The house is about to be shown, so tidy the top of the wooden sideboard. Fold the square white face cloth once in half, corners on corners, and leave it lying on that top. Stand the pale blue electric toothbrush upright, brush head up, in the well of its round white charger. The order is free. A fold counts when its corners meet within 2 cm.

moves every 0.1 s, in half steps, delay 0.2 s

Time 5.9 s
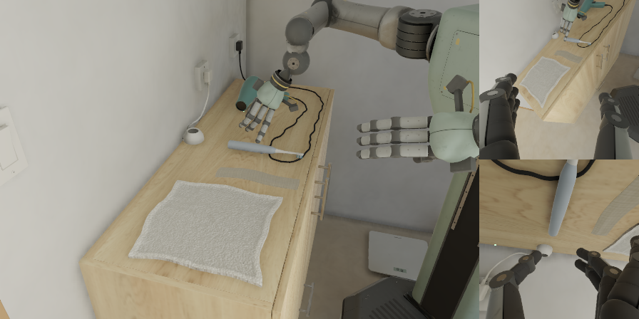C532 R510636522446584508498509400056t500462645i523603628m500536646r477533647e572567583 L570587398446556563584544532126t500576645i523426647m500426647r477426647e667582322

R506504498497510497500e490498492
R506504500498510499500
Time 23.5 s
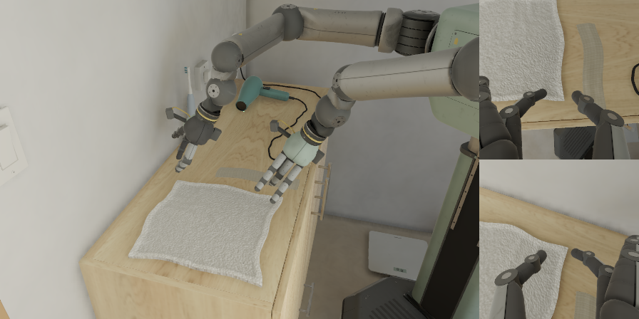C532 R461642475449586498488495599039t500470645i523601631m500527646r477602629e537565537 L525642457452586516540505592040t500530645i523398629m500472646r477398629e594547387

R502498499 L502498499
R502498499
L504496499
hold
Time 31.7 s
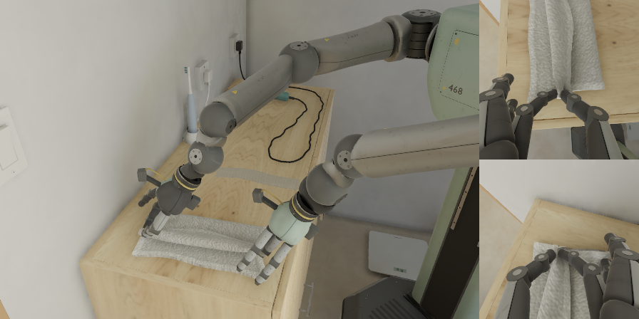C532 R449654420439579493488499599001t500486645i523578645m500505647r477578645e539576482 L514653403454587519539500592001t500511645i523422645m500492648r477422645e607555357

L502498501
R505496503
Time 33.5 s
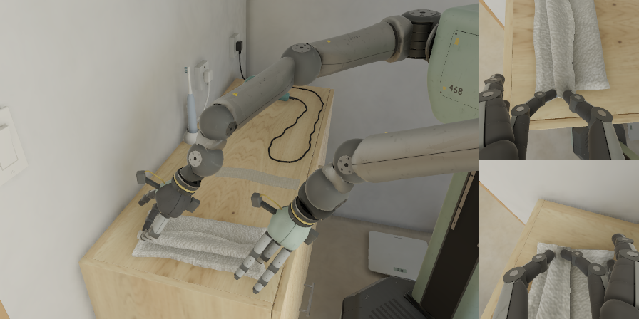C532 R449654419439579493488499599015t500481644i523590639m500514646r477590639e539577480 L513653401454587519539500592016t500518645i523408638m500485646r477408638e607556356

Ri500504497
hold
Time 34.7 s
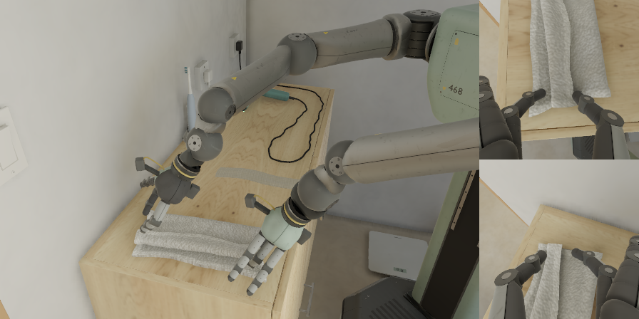C532 R449645422441580491484499599039t500471645i523603629m500528647r477601630e537572485 L510655402454587519539500592042t500531645i523397629m500471647r477397629e605558360

R509440564502480491500 L493494458
R510448559502482491500r500502498 L493486460
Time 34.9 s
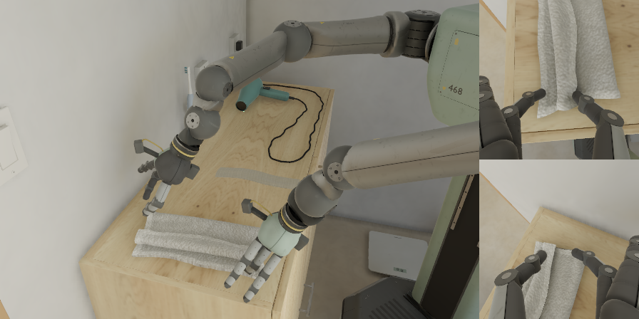C532 R450637428444582487477499597039t500471645i523603629m500528647r477601630e535566494 L508655398454587519539500592042t500531645i523397629m500471647r477397629e605558359

R508460545502486491500 L494474471
R506470531501490496500 L497468480
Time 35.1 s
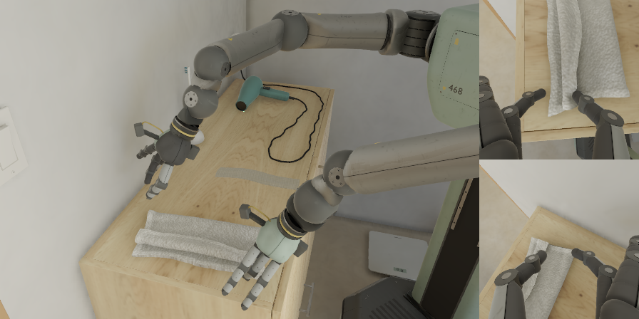C532 R451631435448584484469499595039t500471645i523603629m500528647r477601631e534562503 L508655394454587519539500592042t500531645i523397629m500471647r477397629e605559358

R505484517 L499478490
hold
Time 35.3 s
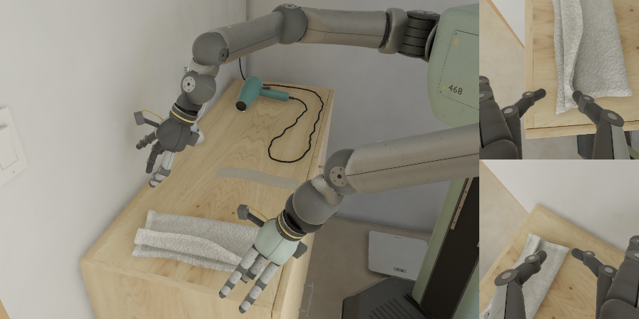C532 R451628439451585482465500594039t500471645i523603629m500528647r477601631e533560509 L507652391454587519539500592042t500531645i523397629m500471647r477397629e606557357

R504498499499500498500
L504498499
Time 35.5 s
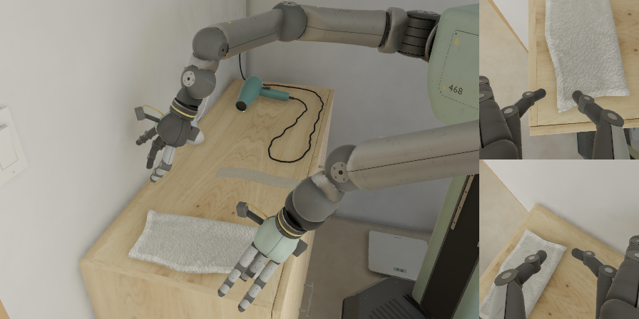C532 R451626441451585481464500593039t500471645i523603629m500528647r477601631e533559512 L506650391454587519539500592042t500531645i523397629m500471647r477397629e607556357

hold
hold
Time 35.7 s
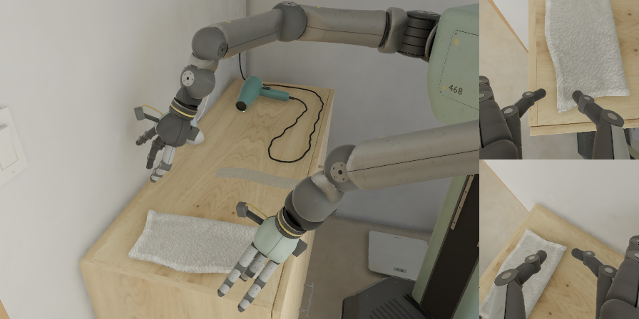C532 R451627441452586481463500593039t500471645i523603629m500528647r477601631e533559511 L506650390454587519539500592042t500531645i523397629m500471647r477397629e607556357

hold
hold
L504498499
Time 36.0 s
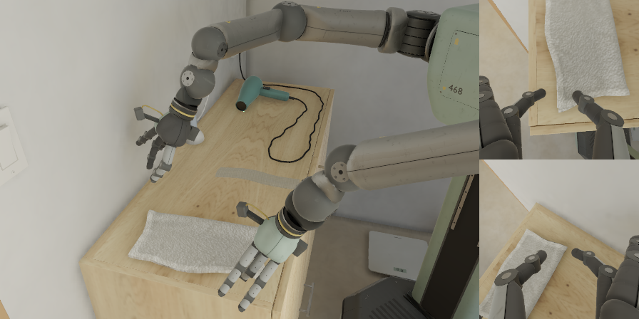C532 R452627441452586481464500593039t500471645i523603629m500528647r477601631e533559511 L507650390454587519539500592042t500531645i523397629m500471647r477397629e607556357

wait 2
L504494499
L504476501500498500500
L509456502500494500500
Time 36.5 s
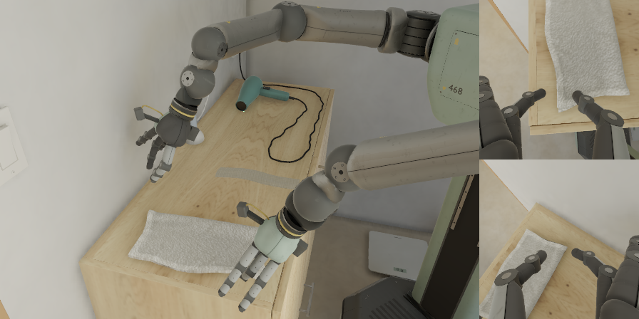C532 R452627441452586481464500593039t500471645i523603629m500528647r477601631e533559511 L507650390454587519539500592042t500531645i523397629m500471647r477397629e607556357

L519434501500486500500
L532420504500480500500
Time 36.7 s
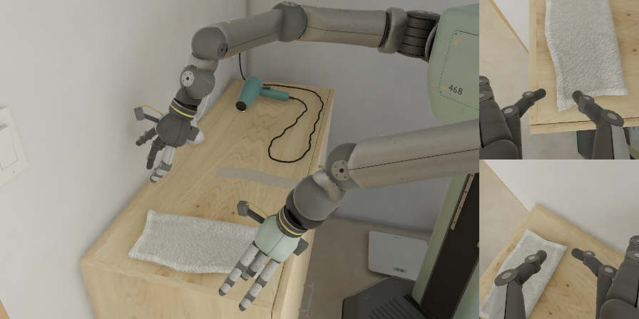C532 R451627441452586481464500593039t500471645i523603629m500528647r477601631e533559511 L507648391454587519538500592042t500531645i523397629m500471647r477397629e607554356

L541414505501476502500
L547422506501476502500
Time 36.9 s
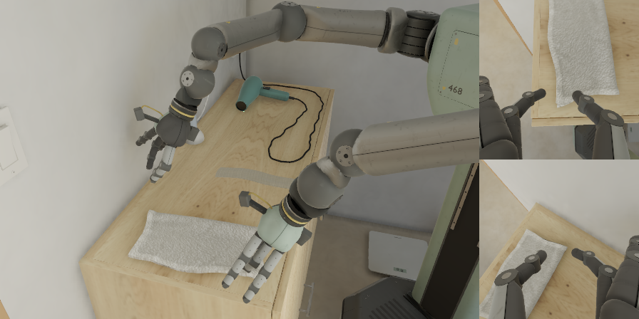C532 R451627441452586481464500593039t500471645i523603629m500528647r477601631e533559511 L509639391452587516532500595042t500531645i523397629m500471647r477397629e611547354

L542438503500480500500
L532454502500486500500
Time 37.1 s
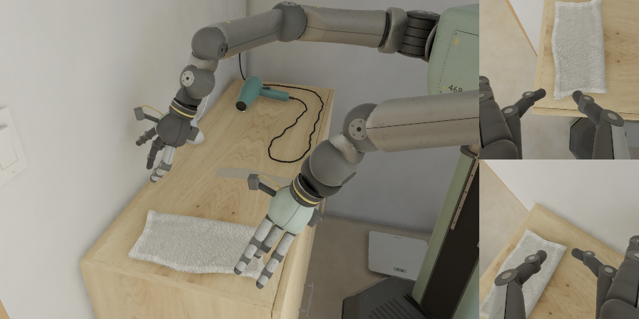C532 R452627441452586481464500593039t500471645i523603629m500528647r477601631e533559511 L513632391451586513525500597042t500531645i523397629m500471647r477397629e613544353

L517476502500494500500
L506492500500498500500
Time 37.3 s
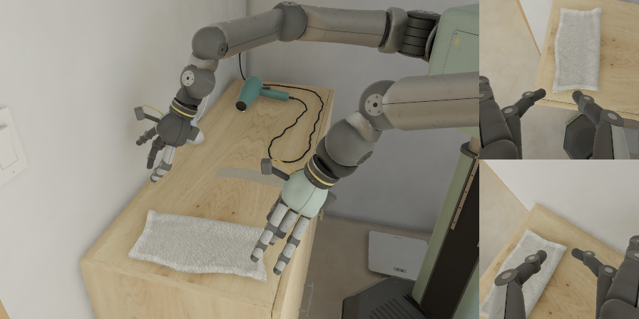C532 R452626441452586481464500593039t500471645i523603629m500528647r477601631e533559511 L517625392449586509517500599042t500531645i523397629m500471647r477397629e616539351

hold
hold
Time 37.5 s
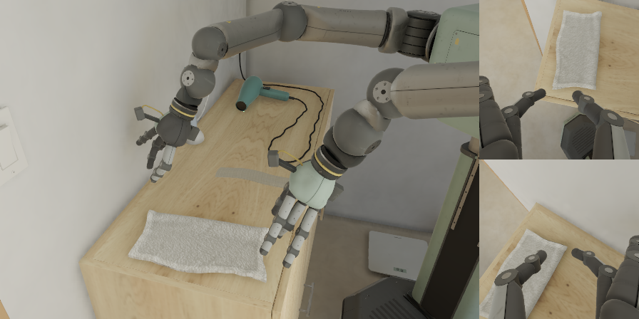C532 R452627441452586481464500593039t500471645i523603629m500528647r477601631e533559511 L519622392449586507514500599042t500531645i523397629m500471647r477397629e618537351

L504498499
hold
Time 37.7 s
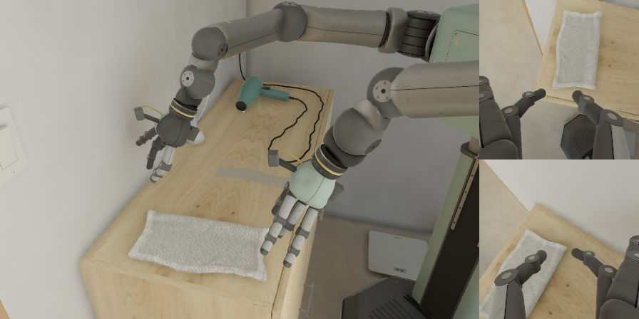C532 R451627441452586481464500593039t500471645i523603629m500528647r477601631e533559511 L519622392449586507514500599042t500531645i523397629m500471647r477397629e618537351

hold
hold
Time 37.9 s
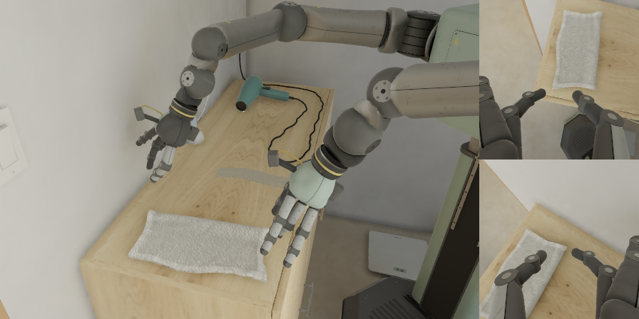C532 R452627441452586481464500593039t500471645i523603629m500528647r477601631e533559511 L519622392449586507514500599042t500531645i523397629m500471647r477397629e618537351

hold
hold
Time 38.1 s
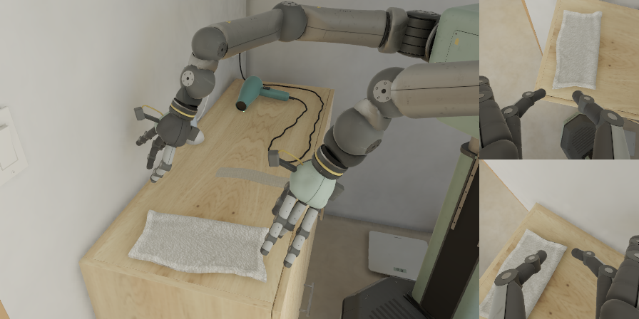C532 R452627441452586481464500593039t500471645i523603629m500528647r477601631e533559511 L519622392449586507514500599042t500531645i523397629m500471647r477397629e618537351

hold
hold
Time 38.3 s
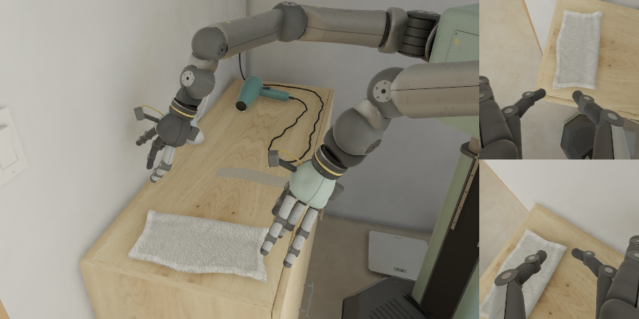C532 R452627441452586481464500593039t500471645i523603629m500528647r477601631e533559511 L519622392449586507514500599042t500531645i523397629m500471647r477397629e618537351

hold
hold
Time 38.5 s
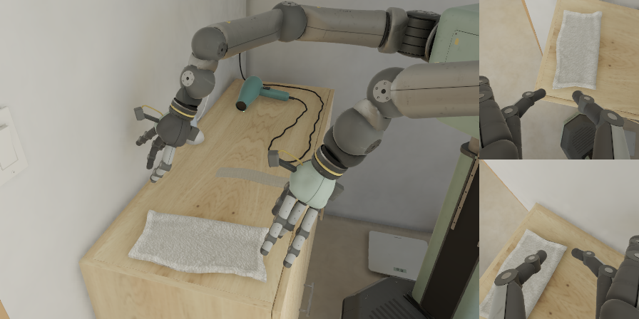C532 R452627441452586481464500593039t500471645i523603629m500528647r477601631e533559511 L519622392449586507514500599042t500531645i523397629m500471647r477397629e618537351

hold
